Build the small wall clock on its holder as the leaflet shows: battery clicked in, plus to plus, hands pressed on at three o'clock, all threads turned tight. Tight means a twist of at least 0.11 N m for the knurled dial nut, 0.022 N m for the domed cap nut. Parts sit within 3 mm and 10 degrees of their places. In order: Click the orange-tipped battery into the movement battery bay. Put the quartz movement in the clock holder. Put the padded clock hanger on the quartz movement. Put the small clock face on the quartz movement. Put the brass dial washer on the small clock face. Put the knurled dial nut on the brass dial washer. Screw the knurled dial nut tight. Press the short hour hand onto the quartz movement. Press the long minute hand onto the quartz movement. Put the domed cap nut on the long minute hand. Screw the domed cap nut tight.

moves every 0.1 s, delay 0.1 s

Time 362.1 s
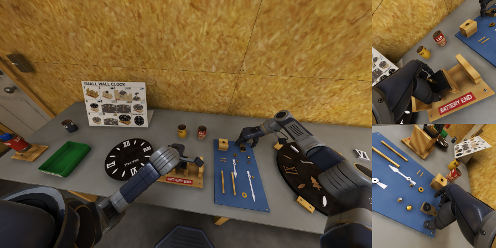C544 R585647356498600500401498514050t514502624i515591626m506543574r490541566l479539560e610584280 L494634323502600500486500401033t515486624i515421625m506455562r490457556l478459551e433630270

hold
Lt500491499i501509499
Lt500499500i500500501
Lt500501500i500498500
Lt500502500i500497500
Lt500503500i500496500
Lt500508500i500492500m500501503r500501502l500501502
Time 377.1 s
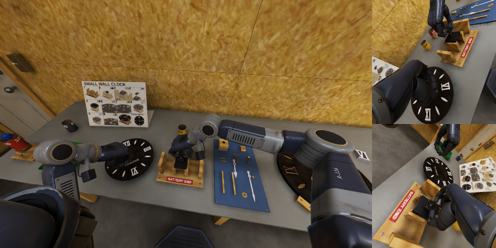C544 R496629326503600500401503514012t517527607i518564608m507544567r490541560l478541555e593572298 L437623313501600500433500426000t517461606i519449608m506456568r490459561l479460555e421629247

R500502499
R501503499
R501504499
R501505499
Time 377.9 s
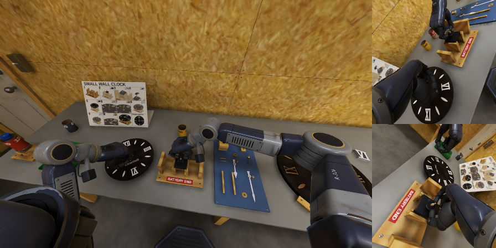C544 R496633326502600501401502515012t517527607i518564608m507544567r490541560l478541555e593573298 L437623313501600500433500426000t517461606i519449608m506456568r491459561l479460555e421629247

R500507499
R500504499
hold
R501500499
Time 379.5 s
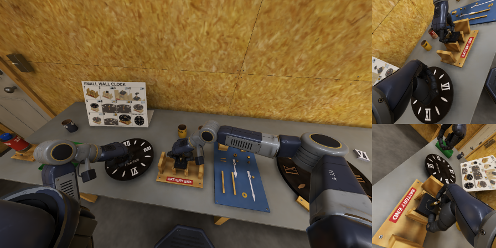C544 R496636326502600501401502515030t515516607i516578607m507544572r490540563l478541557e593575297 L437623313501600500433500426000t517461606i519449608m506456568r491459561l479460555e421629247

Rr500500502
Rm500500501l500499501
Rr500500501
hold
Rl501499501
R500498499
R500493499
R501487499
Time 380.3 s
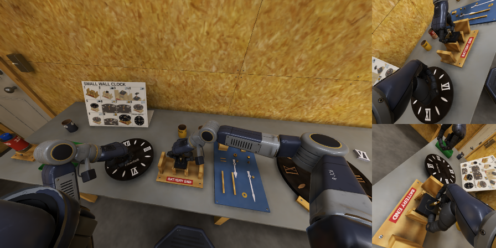C544 R496635326502600501401502515030t516516607i516578607m506544574r490540566l479539559e593575297 L437623313501600500433500426000t517461606i519449608m506456568r491459561l479460555e421629247

R501482498
R500480498
R501481499e502488501
R501484499
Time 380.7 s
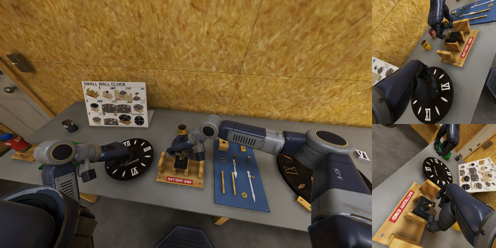C544 R496628326502600501401501515030t516516607i516578607m506544574r490540566l479539559e594572298 L437623313501600500433500426000t517461606i519449608m506456568r491459561l479460555e421629247

R501491499
R500497499
hold
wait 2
R500494499499503501500t501505499i501495500 L497502500499497500500
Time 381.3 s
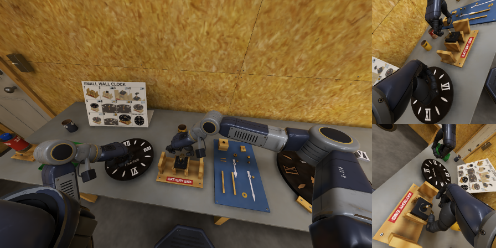C544 R496625326502600501401502515030t516516607i516578607m506544574r490540566l479539559e594569298 L437623313501600500433500426000t517461606i519449608m506456568r491459561l479460555e421629247

R499489500498506501500 L492504501499493499500
R495488504498508501500 L488506501499489498500
R489491508497510501500t500504500i500495500 L485508502498486498500
R482495512496513501500i500495500 L483510503498484497500
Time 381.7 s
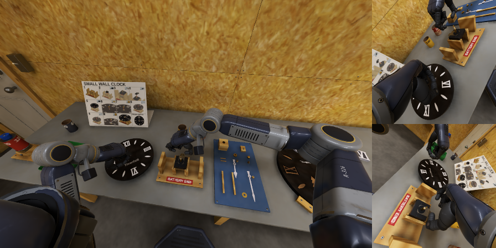C544 R494621327500600498403501523024t517520606i517574607m506544574r490540566l479539559e593567298 L434624314503600498440500420000t517461606i519449608m506456568r491459561l479460555e423630246

R478497516496514501500e480491511 L481510503498483497500
R476498517496514502500i500495500 L480510503498483497500e514505499
R475499517497515502500t501503500i501495500 L481510503499483497500e518505502
R475499518497515503500 L482511503499483497500e519505504
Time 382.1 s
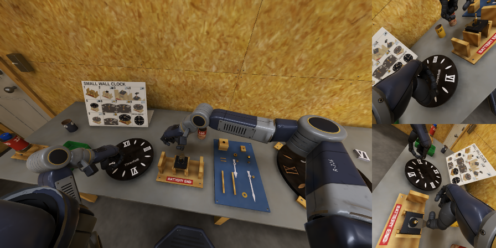C544 R485620333498600491409501542018t516523606i517568607m506544574r490540566l479539559e585564303 L426629315508600496462500407000t517461606i519449608m506456568r491459561l479460555e429632244

R476500517497514503500t501504500i501495500 L481511502499483497500e517505504
R477501517497514503500t500504500i500495500 L481510502499483496500e515504504
R477504516497515503500 L481510502500483496500e514503504
R480509514497515503500t500503500i500495500 L481510503500483497500
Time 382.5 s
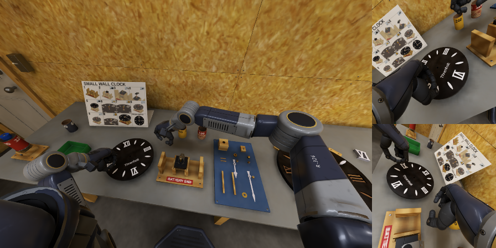C544 R474620341492599487420501561011t517527606i518562608m507544574r490540566l479539559e573563307 L418634317515599498488500401000t517461606i519449608m506456568r490459561l479460555e436634246

R483515512498514504500t500503500i500495500 L482510503500483497500
R486520510498514504500t500504500 L482510502500483497500
R488524509498515504500t500504500i500495500 L482510502501483497500
R488525508498514504500t500504500i500495500 L481510502501483497500
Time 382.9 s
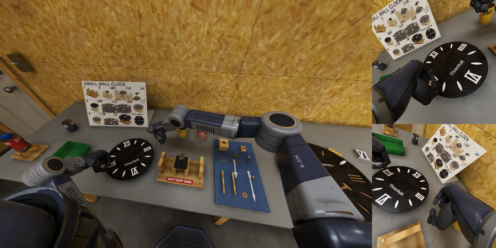C544 R465626347484598485436501577004t517531607i518557608m507544574r490540566l479539559e565566308 L409639319521598502513499401000t517461606i519449608m506456568r490459561l479460555e441635246

R489524507499513503500t500504500 L482510501501483497500
R490522506499512503500t500504500i500497500e485510499 L484509501502485497500
R492521505499511503500t500504500i500498500e485510499 L486508501502486497500
R494519505500509503500t500504500e489510498 L488507501501488498500
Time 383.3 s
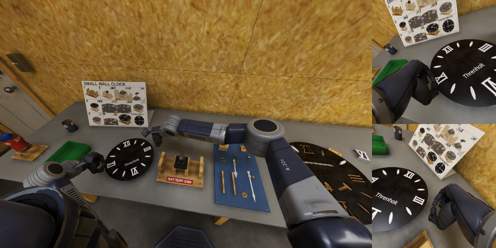C544 R460637351476596486452501588000t517536607i519552608m507543574r490540566l479539559e558572308 L401643320525596510538500407000t517461606i519449608m506456568r490459561l479460555e444636246

R495516504500507502500t500504500e489510498 L490506501501491499500
R497513501500504501500t500505500e492508498 L493504500501493499500
R500511499t500501499i500498499e495506499 L495502500501494499500
R501506499t501502498i501496498m500500497r500501498l500500498
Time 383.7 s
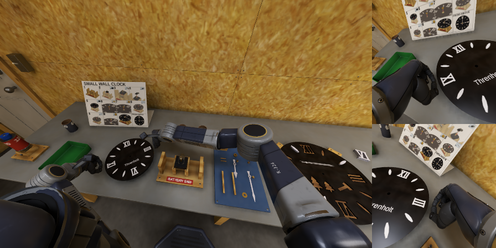C544 R457645353472595488462500592000t517540607i519552608m507543574r490540566l479539559e553576307 L397647321526595515551500414000t517461606i519449608m506456568r490459561l479460555e446636246

Ri501496498r500500497 L500500499
Rm500500497l501500497
Rm500500497r500500497l501501498
Rl500501498
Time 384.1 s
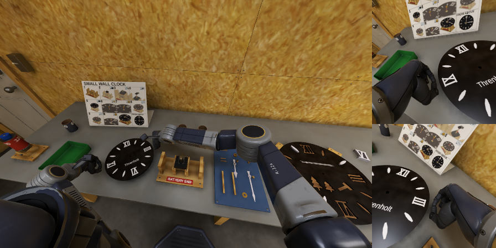C544 R457647353472595488462500592000t518539606i520551608m507544571r490540563l479539557e553576307 L396647321526595516553500415000t517461606i519449608m506456568r490459561l479460555e446636246

Rm500500498r500501498
Rl500500499
Rr500501499
Ri500499499 L502498499
hold
L502499499
Rt500502499
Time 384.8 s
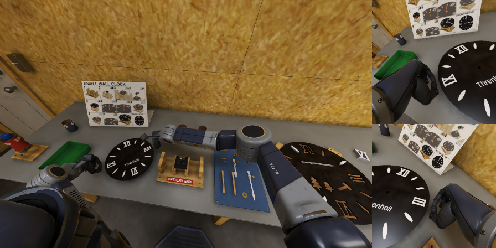C544 R457647353472595488462500592000t518539606i519551608m507544569r490541561l478540555e553576307 L396647322526595516553500415000t517461606i519449608m506456568r490459561l479460555e446636246

hold
hold
R500507499 L500506500
R500515499 L499514500
R500520499 L499520500
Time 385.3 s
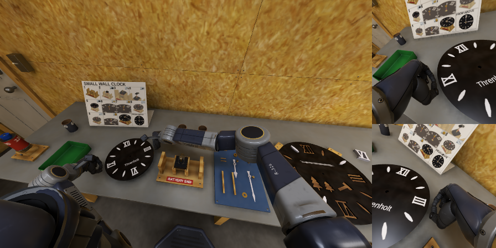C544 R457649353472595488462500592000t517540606i519551608m507544569r490541561l478540555e552577307 L396649322526595516553500415000t517461606i519449608m506456568r490459561l479460555e447636246

R500520499 L501521500
R496515496t500501499 L506515501
R492508494 L509507503
R492502494 L509502503
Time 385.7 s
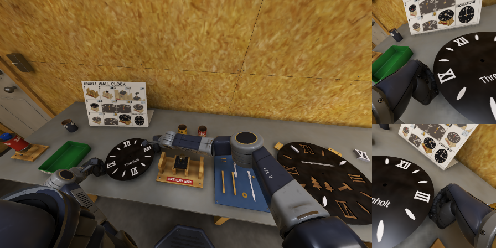C544 R455657352472595488462500592000t517539606i519551608m507544569r490541561l478540555e550582305 L397656322526595516553500415000t517461606i519449608m506456568r490459561l479460555e451636245

R494499495 L508500502
R497499497t501504498i501496498 L505499501
R498498497500500501500t502511494i502490494m500500499 Lt502492496i502508495
Rt504517489i504485488m500501498r500501498l500501499 L503498500500500499500t503485491i503513490m500500499r499500499l500500499
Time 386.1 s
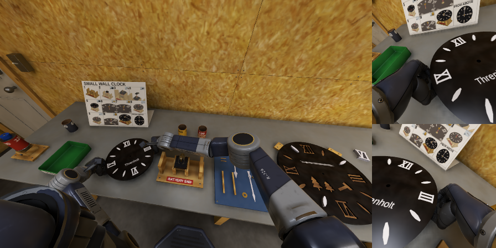C544 R453657352472595488462500593000t516539606i520551608m507544569r490541561l478540555e547583305 L399657324526595516553500416000t516461606i519449608m506456568r490459561l479460555e453636245

Rt504518489i504484488m500500497r500501497l500501498 Lt504482488i504516487m500500497r499499498l500500498
Rm500500497 L503499500i504516488r500500497
R498497497m500500497r500501497l500501498 L503498500m500500497r500499497l500499498
R498492497l500501498e498493502 L503492500m500499498l500499498
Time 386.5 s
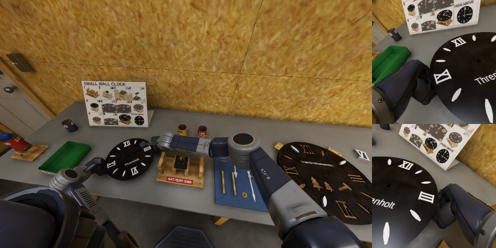C544 R453657352471595488463500593000t516541606i519550607m507544565r490542558l478541553e548583305 L399657324526595516554500416000t516459606i519450607m506456565r490459559l478460553e453636245

R498484497m500501498 L503484500m500499498r500499498
R498473496 L503474500l500499499
R499465496 L503466500r500499499
R498459497e505478505 L503460500
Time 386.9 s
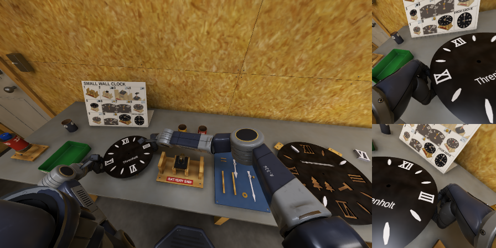C544 R453649352471595489463500593000t516541606i519550607m507545563r490543556l478542551e549579306 L399649324526595516554500416000t516460606i519450607m506455563r490458556l478458552e450636246

R498457497e503475505 L503458500
R499456496 L503457499
R500457495 L504457499
R508459493500502500500 L510459500500503500500
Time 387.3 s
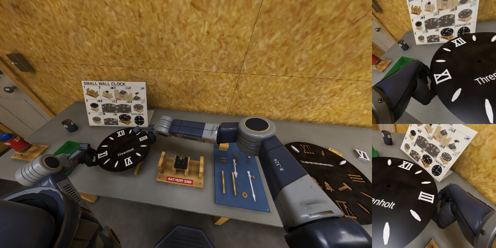C544 R453631352471595489463500593000t516541606i519550607m507545563r490543556l478542551e552570308 L399631323526595516554500416000t516460606i519450607m506455563r490457556l478458551e438635248

R518464489500504500500e521478501 L518464501500505500500
R529475484500506500500e529480500 L527476501500507500500
R537487481500508500500e534484497 L534487501500509500500
R540495479499509500500e535491495 L537494501500510500500e504503504
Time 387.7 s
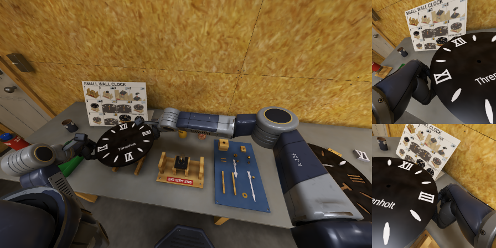C544 R463620348470595491470500595000t516541606i519550607m507545563r490543556l478542551e562561308 L407620324527595514547500412000t516460606i519450607m506455563r490457556l478458551e428631251

R540497479499509500500e534494494 L537497501500510500500e509501502
R539498479500508500500e532494492 L537499501500510500500e509501501
R538500479500508500500e530496491 L538499501500510500500
R538499479500509500500e529496489 L538499501500510500500e505502502
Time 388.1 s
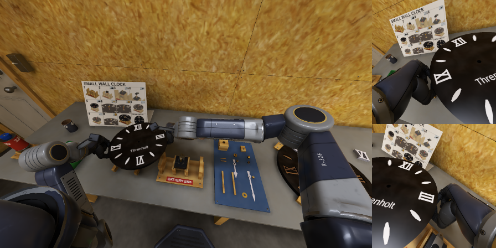C544 R481619340469595495484500599000t516541606i519550607m507545563r490543556l478542551e577558306 L421619325529595510535500406000t516460606i519450607m506455563r490457556l478458551e430633252

R538499478499509499500e529496488 L539499501500511500500
R538499478499509499500e527497487 L539499501500511500500
R537498479500509500500e528496485 L539498502501510500500e504500504
R537500479500509500500e527497484 L540499501500510500500e501501506
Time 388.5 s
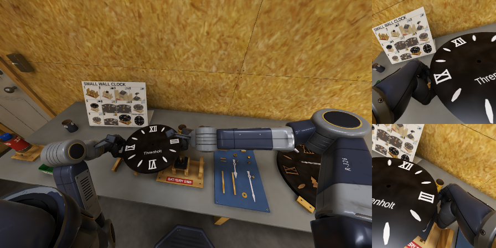C544 R498619333468595499499500600000t516541606i519550607m507545563r490543556l478542551e590557300 L437619326530595506520500402000t516459606i519450607m506455563r490457556l478458551e433634253

R536500479500509499500e527499483 L540499501500510500500
R535499480500509499500e526497482 L540498501500510500500
R535500480499509500500e524496480 L540500501500510500500
R533504481500508500500 L539504501501509500500
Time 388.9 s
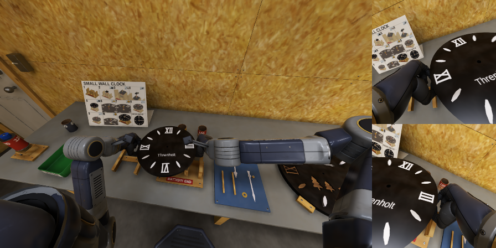C544 R514619325469595504513500599000t516541606i519550607m507545563r490543556l478542551e602556292 L453618327531595501506499400000t516459606i519450607m506455563r490457556l478458551e432633256

R529509482500507499500 L535509500500508500500
R519514487499505499500 L525514499500506500500
R508517493 L514517499500504500500
R501515496e500508501 L506515499
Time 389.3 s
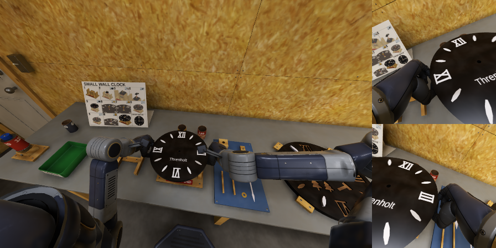C544 R525624320469595506523501597000t516541606i519550607m507545563r490543556l478542551e611559285 L464624328531595498497499400000t516459606i519450607m506455563r490457556l478458551e437634254

R498510497e497504504 L503510499
R497505498 L502505498
hold
hold
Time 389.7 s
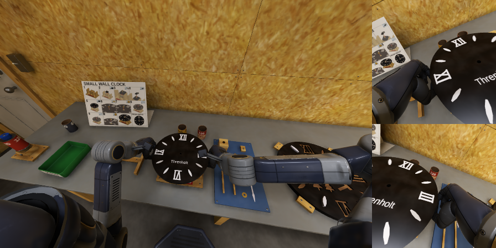C544 R526628319470595506523501597000t516541606i519550607m507545563r490543556l478542551e611561284 L465628328531595498496499400000t516459606i519450607m506455563r490457556l478458551e442635250

hold
hold
R497501497501500500500 L502502498501500499500
R497503497 L502505497
R497505497501499499500 L502506497501501500500
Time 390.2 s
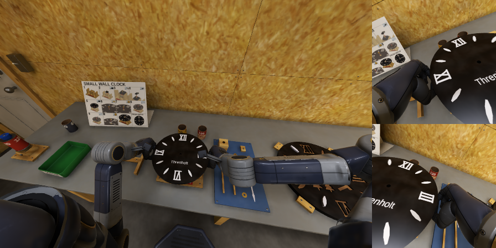C544 R526629319469595507523500597000t516541606i519550607m507545563r490543556l478542551e611562284 L465628328532595499496500400000t516459606i519450607m506455563r490457556l478458551e444636249

R497505498 L502506498
R497505498 L502506498
R497506498 L502506498
R497506498 L502506498
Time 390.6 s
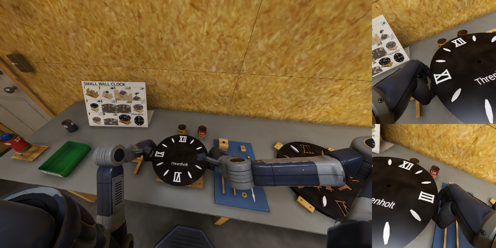C544 R526631319470595508523499597000t516541606i519550607m507545563r490543556l478542551e611564285 L465631328532595499496501400000t516459606i519450607m506455563r490457556l478458551e448636246

R498504498 L503505498
R498502498
hold
hold
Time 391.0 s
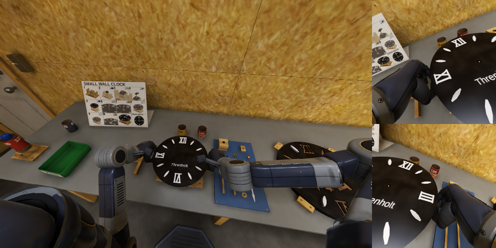C544 R526633319470595508523499597000t516541606i519550607m507545563r490543556l478542551e611566285 L465633328531595499496501400000t516459606i519450607m506455563r490457556l478458551e451636244

R497499499
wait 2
R497500498 L502500498
R497501497 L502501498
R497501497 L503502498
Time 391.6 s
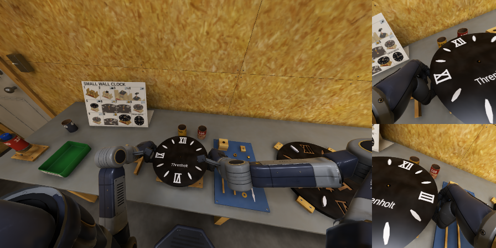C544 R526634319470595508523499597000t516541606i519550607m507545563r490543556l478542551e611566285 L465633327531595499496501400000t516459606i519450607m506455563r490457556l478458551e452636244

R498501498e498499502 L503502498
R498502499e498499502 L502502498
R497502498e499501502 L502502498
R497501498e498501502
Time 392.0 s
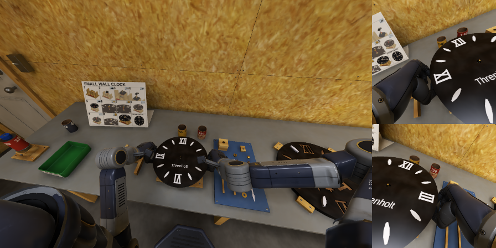C544 R526635319470595508523499597000t516541606i519550607m507545563r490543556l478542551e610567285 L465635327532595499496501400000t516459606i519450607m506455563r490457556l478458551e453636243

Re498500502
hold
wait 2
R498502498 L503503498
R498506498 L503507498
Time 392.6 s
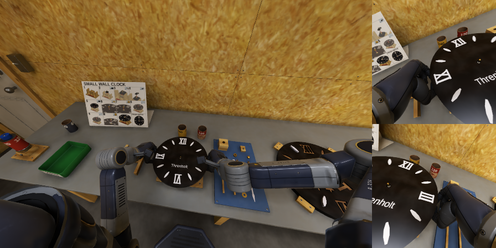C544 R526635319470595508523499597000t516541606i519550607m507545563r490543556l478542551e610567285 L465635327532595499496501400000t516459606i519450607m506455563r490457556l478458551e454636242

R497507498 L502508498
R497507498 L502508498
R497507499 L502508498
R497507499e497503503 L503507499
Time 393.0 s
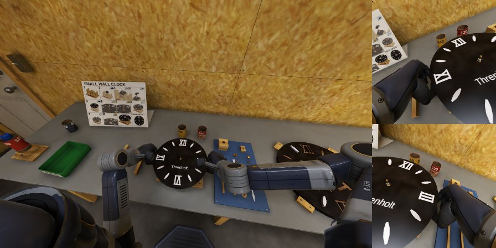C544 R526639319470595508523499597000t516541606i519550607m507545563r490543556l478542551e610569285 L465639327531595499496501400000t516459606i519450607m506455563r490457556l478458551e458635240

Re497501503 L503504499
R498501498
hold
hold
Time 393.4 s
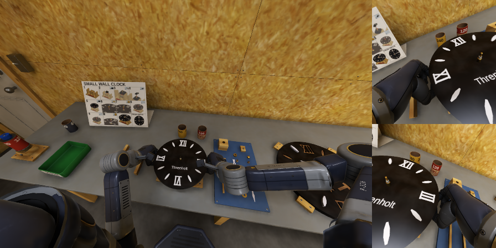C544 R525640319470595508523499597000t516541606i519550607m507545563r490543556l478542551e610570285 L465640327532595499495501400000t516460606i519450607m506455563r490457556l478458551e460635239

R504499497 L496499499501500500500
R509498496 L490499500
R515495496t503516490i503486490r499501499 L484495500t504484490i503514490m500500499l500500499
R517490496t504517489i504485489e513483486 L482490501t504483489i503515489
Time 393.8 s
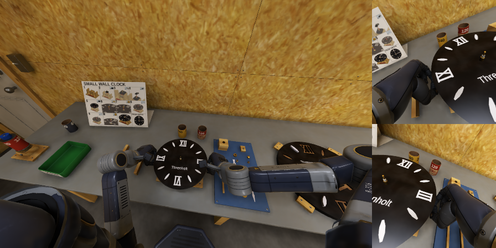C544 R528640318470595507522499598000t516541606i519550607m507545563r490543556l478542551e611570283 L462640328532595500495501400000t516460606i519450607m506455563r490457556l478458551e460635239

R513484497t504518488i504484488e510479489 L487483501
R506479498e507480493 L492479500t504482488i503515488
R503479499 L495479499l501500500
R503483499t504517488 L497483499
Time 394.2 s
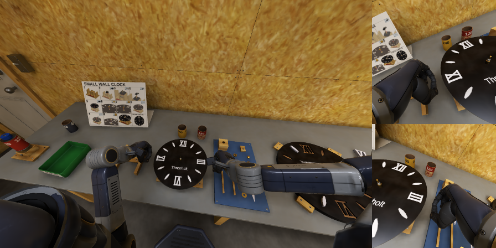C544 R533633317470595508522499598000t516541606i519550607m507545563r489543556l478542551e616562278 L458633328531595500495502400000t516459606i520450607m506455562r490457556l478458550e451636245

R502490499t503516490i503486490m500501498r500500499l500500499 L499490499t504484490i503514490m500499499r500499499
Rt503511493i503490493m500501497r500501498l500501498 Lt503490493i502510493m500499498r499499498l500499498e490501504
Rt502506496i501495496 Lt502494496i501505496m500499497
Rt502501499i501500499m500501498r500501498l500501498 Lt502500499i501500499r499499498
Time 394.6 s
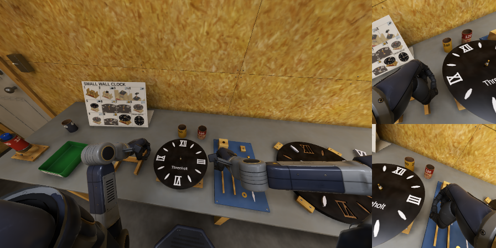C544 R534629317470595507522499597000t516541606i519550607m507546561r490544555l477543550e617558277 L457629328531595500495501400000t516459606i519450607m506454561r490456555l478457550e445635248

Rt501500499m500499502r500499501l501499501 Lt501500499i500499500m500501502r500500501l500501501
Rt501500499i501500500m500498504r500499503l501498503 L499500499m500501505r500501503l501502503
R499500499m500498506r500498505l501498504 Lt500500499m500501506r500502504l501502504
Rm500499505l501499504 Lm500501505r500502504l501501504
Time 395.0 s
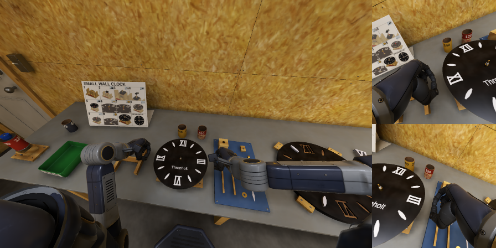C544 R534629317470595507522499597000t517540606i520552607m507544563r490543556l478541551e617558277 L457629328531595500495501400000t517460605i520448607m506455563r490457556l478459551e444636248

Ri500499499r500499503 Ll501501503
Rm500500502l501499502 Lt501496498i501504497m500501503r500501502
Lt502489494i502510493m500500501
Lt503487493i503511492m500499498r500499498l500499498
R502501498500498499500t500499500i500501500m500500501r500500501e502495498 L499499498500501501500t502492496i501507496m500500497r500499497
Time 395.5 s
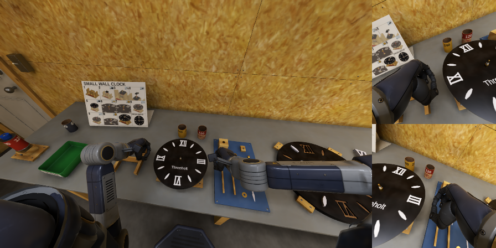C544 R533629317470595507522499597000t517540606i520551607m507544567r490541560l479540555e617558277 L457629328532595500495501400000t517460605i520449607m506456568r490459560l479460554e444636248

R506503495500496498500t500493502i499508501m499500503r500500502l500500502e504492494 L496498497500504502500t501497499i501503499m500500497
R511505491500492497500t500487501i499517501m499500506r500501503l500500503e509491485 L493497495500507503500t501500500i501500500m500500497r500499498l500499498
R516508488500489496500t500486501i497518501r500501503l500500503e512487479 L491496492500509504500t501500500i501499500m500499499r500499500l501500500
R520510486500487495500t500489501m500500504r500500502e513484475 L490495491501511505500m500500502r500500501l501501501
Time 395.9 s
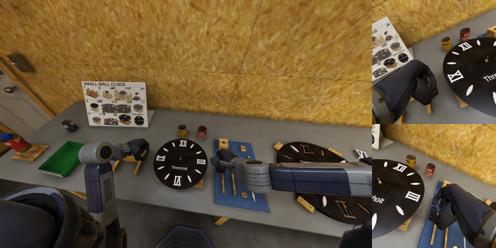C544 R536631316472596505516499599003t517534607i520559608m506544570r490542562l478540556e619556274 L455629327529596498490501401000t517460605i520449607m507456564r490458557l478459552e442635249

R522511484500485495500t500494500r500500502l500500502e511481473 L488495490502513505500m500500503r500501502l501501502
R522511483500484494500i499501499r500499501 L487495489501514506500m500501503r500501502l500501502
R523511483501484494500r500499501 L487494489501514506500t501493496i501507496m500500502r500501502l500500502
R523512483501484494500t500500499r500499501l501499501 L487495490502514506500t502487491i502513491m500500501r500500501l500500501
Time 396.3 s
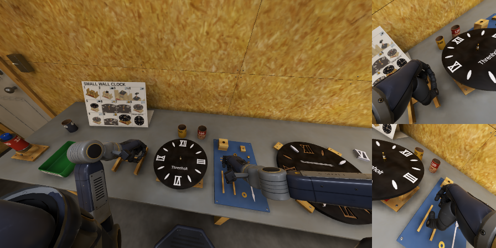C544 R546636309480598500494498600020t517523607i517571608m506544574r490542564l478540559e624548263 L450627323520598495471501404000t517460605i520448607m507456566r490458559l479460553e437635251

R523512483501485494500 L487495489502513506500t502486491i501513491m500500497r500499498l500499498
R523512483502485494500r500499501e506495473 L487495489502513506500t502491495i499507496m500500497
R522512483502485494500e505496475 L488495490503513505500t502496498i501504498
R521511484502485495500 L489496490503512504500t502501500i501499500m500500497r500499498l500499498
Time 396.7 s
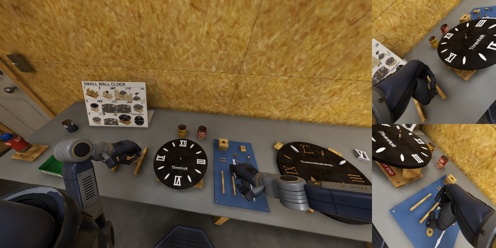C544 R557641302489599499470498595019t517523606i517571607m506544574r490541565l479539560e627544251 L444625319510599495452500412000t515459604i519450606m507456565r490458558l478459552e431633252

R519511486502487496500 L490496491502511504500t502502500i501498500m500499498
R516511488502489496500 L491497493502509503500m500500501r500501500l501500501e488496498
R513510489502491497500 L492497494502508503500m500500503r500501502l501501502e488496496
R509509492501493498500 L494498494502506502500t501494497i501506497m500501504r500501503l501501503e490497496
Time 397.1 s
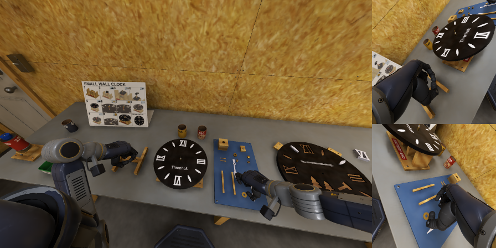C544 R565646296496600501451497587019t517523606i517571607m506544574r490540566l479539560e628543242 L440623315503600498438500421000t517461605i521448607m507455563r490457556l478458551e427632252

R505511495 L495498495501504502500t502487492i502512492m500500502e492497497
R502509498500499499500 L496499497501503501500t502485490i502514490m500500499r500500499l500500499e494498498
R501505499 Lt502490494i501509494m500500497r500499497e497499499
Lt502495497i502505497m500500497
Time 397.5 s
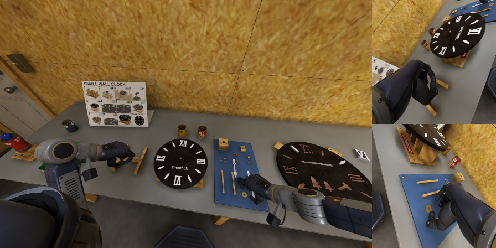C544 R568651294498600502445498584019t517523606i517571607m506544574r490540566l479539560e629546240 L437622314500600500432500426000t516459604i520450606m507456566r490458559l478459553e424631251

L500499499t502499499i502501499m500500497r500499498l500499498
Lt501503501i500498501m500499498r499499498l500499498
R499502499 Lm500499501r499500500l501500500
R500507500 Lm500500503r500501502l501501502
